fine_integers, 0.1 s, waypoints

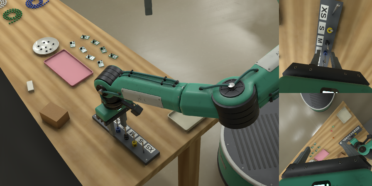R 578 27 345, 0 0 -100, 0 100 0, 110. L 711 256 36, 1 0 -100, 80 60 0, 36. Camera 640 1118 1104, -1 -68 -73, -99 9 -7
57757,2722,34501,-3,-31390,22,11000,71068,25589,3631,13957,28053,-17,3575

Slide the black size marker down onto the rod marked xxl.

57730,2736,34509,-2,-31403,10,11000,69849,27100,4553,13967,28088,-122,3575
